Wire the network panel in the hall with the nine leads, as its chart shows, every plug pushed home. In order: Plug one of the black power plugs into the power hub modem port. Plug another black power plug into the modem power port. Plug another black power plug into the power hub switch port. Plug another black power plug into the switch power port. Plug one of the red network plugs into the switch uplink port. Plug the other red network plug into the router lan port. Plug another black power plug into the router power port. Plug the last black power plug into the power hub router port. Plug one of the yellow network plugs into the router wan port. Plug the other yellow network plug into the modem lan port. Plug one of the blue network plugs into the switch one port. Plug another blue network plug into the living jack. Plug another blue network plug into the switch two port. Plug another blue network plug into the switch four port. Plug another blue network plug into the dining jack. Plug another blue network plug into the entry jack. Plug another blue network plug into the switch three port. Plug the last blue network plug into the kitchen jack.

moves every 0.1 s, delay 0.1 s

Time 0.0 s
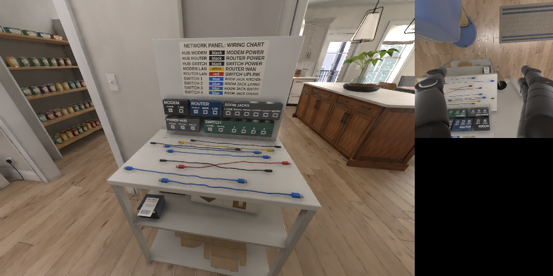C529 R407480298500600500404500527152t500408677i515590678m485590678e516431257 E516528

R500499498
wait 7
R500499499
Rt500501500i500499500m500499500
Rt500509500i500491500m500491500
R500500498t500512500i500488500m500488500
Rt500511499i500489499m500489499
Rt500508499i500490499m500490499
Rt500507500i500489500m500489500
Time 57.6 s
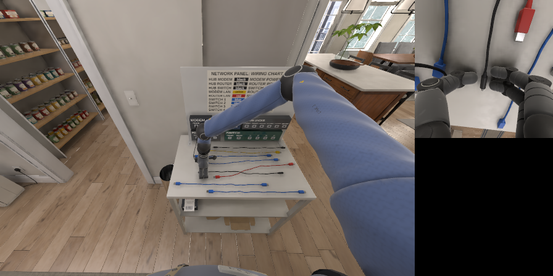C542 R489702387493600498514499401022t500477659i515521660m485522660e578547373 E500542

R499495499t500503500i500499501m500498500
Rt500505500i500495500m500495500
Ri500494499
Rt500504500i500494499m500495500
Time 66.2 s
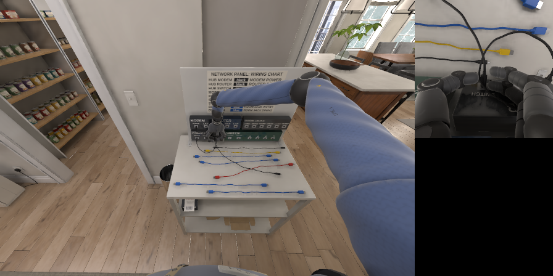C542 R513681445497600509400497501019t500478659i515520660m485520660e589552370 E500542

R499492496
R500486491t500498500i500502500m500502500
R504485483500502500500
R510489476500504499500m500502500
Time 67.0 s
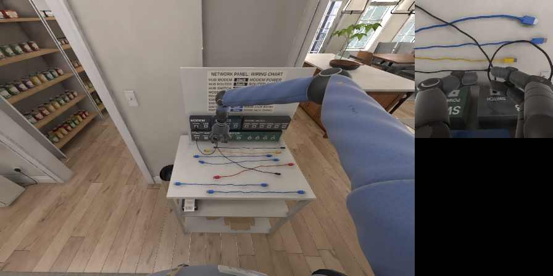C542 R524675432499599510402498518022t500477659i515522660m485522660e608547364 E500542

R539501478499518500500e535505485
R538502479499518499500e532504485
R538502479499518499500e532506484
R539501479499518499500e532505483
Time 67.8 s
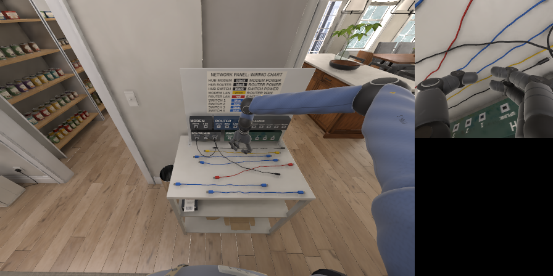C542 R559679414504600508425498567022t500477659i515522660m485522660e638551348 E500542

R538501479499518500500
R538501479499518500500e528503477
R538501479499518499500e527501477
R539501479499518499500e526504476
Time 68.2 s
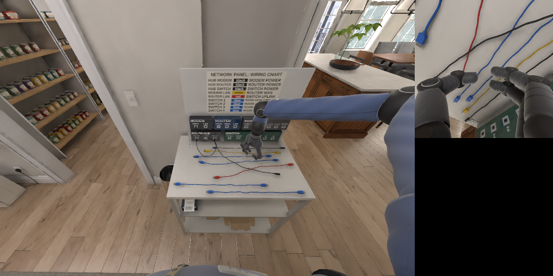C542 R576680405506600506446498584022t500477659i515522660m485522660e650552337 E500542

R539502478499518500500e526505474
R539502479500517500500
R539501479500517499500
R539501479499518499500
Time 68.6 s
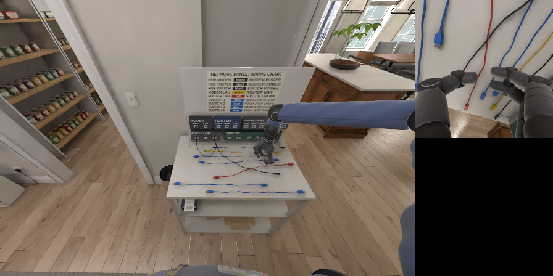C542 R594681396507600504470499595022t500477659i515522660m485522660e662554325 E500542

R538501480499518500500
R539502479500518500500
R537504480500517500500e521503471
R534506481499516500500e517501476
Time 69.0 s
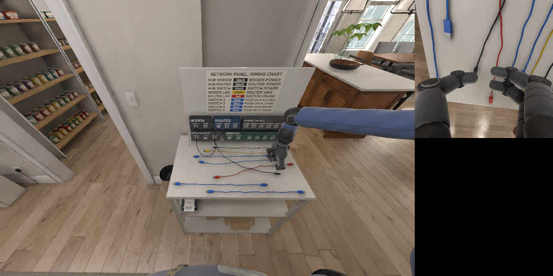C542 R609682389508600501494499600022t500477659i515522660m485522660e670555315 E500542

R525509486499511499500
R515511491500506499500
R505507496
R501501499500501500500
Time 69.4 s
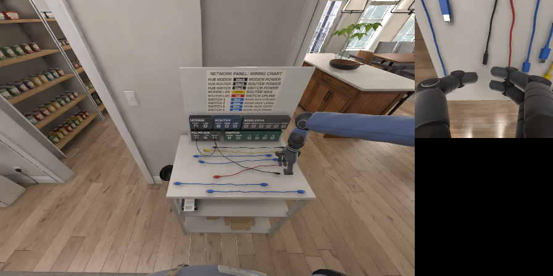C542 R621686383508600499512500599022t500477659i515522660m485522660e675556307 E500542

hold
hold
hold
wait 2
R498498499
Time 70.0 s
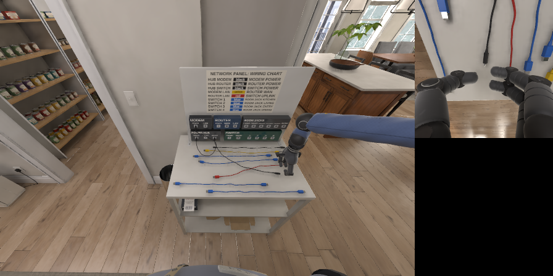C542 R621686383508600499512500599022t500477659i515522660m485522660e675556307 E500542

hold
hold
hold
R494504500500499500500
R488510501
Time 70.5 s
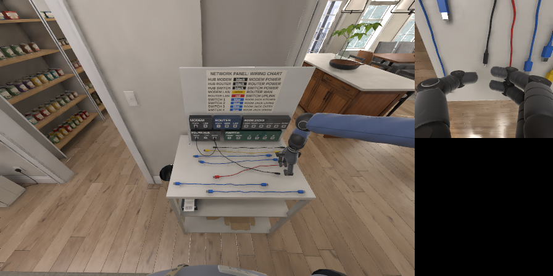C542 R620687383508600499512500599022t500477659i515522660m485522660e675557308 E500542

R485515502500499500500
R483518502501498500500
R486518501
R491517500
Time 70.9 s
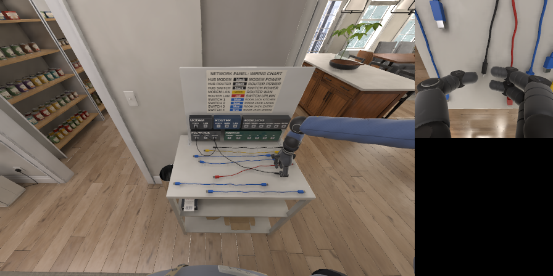C542 R614694384508600499510500600022t500477659i515522660m485522660e671561313 E500542

R495513500500500500500
R498511499e497504504
R499509499
R499507499
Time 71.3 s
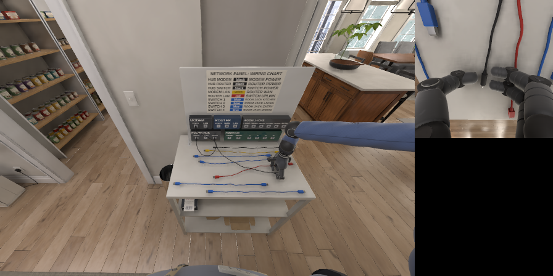C542 R613700384508600499510500600022t500477659i515522660m485522660e670563315 E500542

R499504498
hold
hold
R499497499
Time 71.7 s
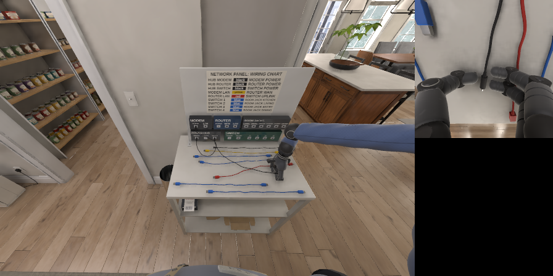C542 R613703384508600500510500600022t500477659i515521659m485522660e670564315 E500542

R499495499t500504500i500497501m500496500
Rt500505500i500495500m500495500
Ri500495500m500495500
Rt500504500i500495500m500495500
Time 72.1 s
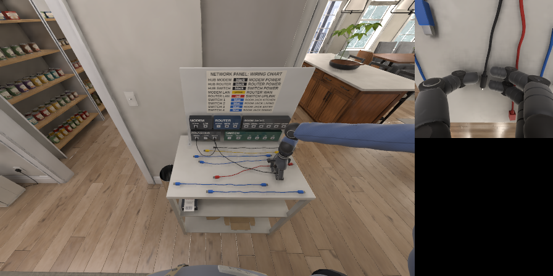C542 R613702384508600499510500600017t500480659i515519660m485519660e670564315 E500542

Rt500503500i500495500m500495500
Rt500503500i500495500m500495500
Rt500503500i500495500m500495500
Rt500504500i500495500m500495500
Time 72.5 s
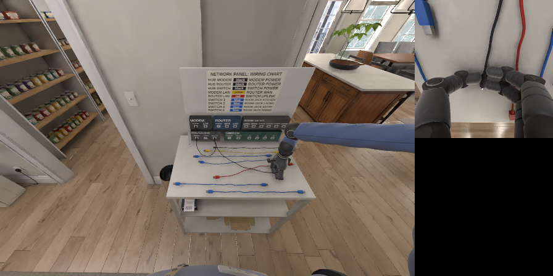C542 R613702384508600499510500600006t500484659i515513660m485513660e670564315 E500542

Rt500499500i500495500m500499500
Rt500499499i500495500m500500499
Rt500504497i500497498m500496498
hold
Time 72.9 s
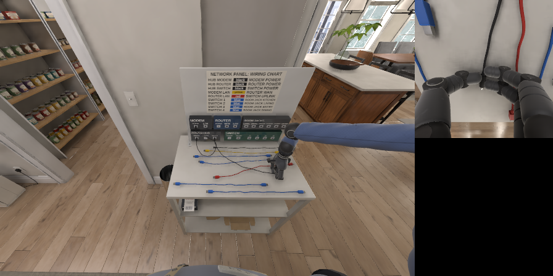C542 R613702384508600499510500600004t500484659i515508661m485512660e670564315 E500542

hold
Rt500505497
Rt500506497i500497498
Rm500495497
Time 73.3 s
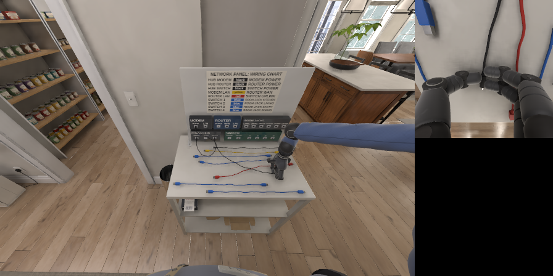C542 R613702384508600499510500600003t500485659i515509660m485512661e670564315 E500542

hold
hold
Rt500507496i500496497m500493497
hold
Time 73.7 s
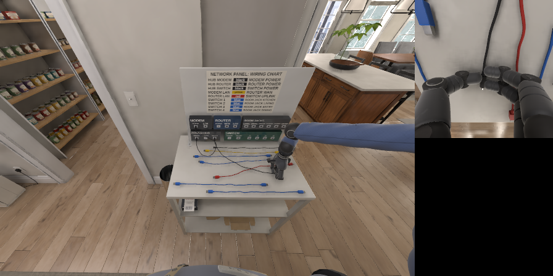C542 R613702384508600499510500600003t500485659i515509660m485512661e670564315 E500542

hold
Rt500509495i500494497m500492496
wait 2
Rt500510494i500493496m500491495
R499496499t500511494
R499493499m500490495
R497486500500499500500t500512493i500492495
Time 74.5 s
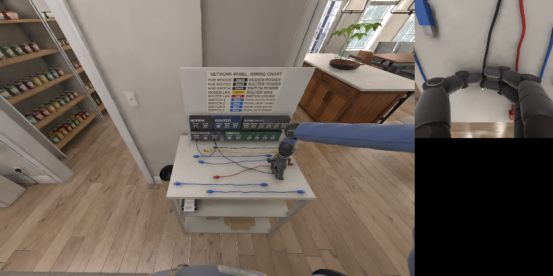C542 R613701384508600499510500600003t500485659i515509660m485512661e670563315 E500542

R494477501500498500500i500491495m500489494
R488474506500493499500
R480477511500487499500t500513492i500490494
R473483515500483500500m500488494
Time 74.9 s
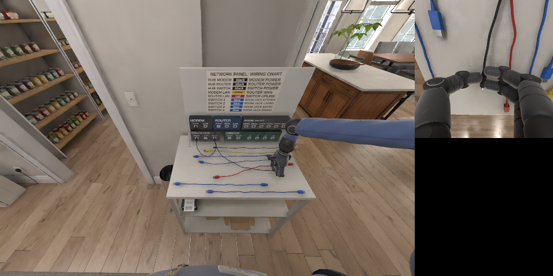C542 R609693386508600500502500600003t500485659i515509660m485512661e669560317 E500542

R470489518500481500500e482491524
R470493518500481500500t500514491i500489494m500487493
R468493518500481500500
R469493517500481500500t500515490i500488493m500486492
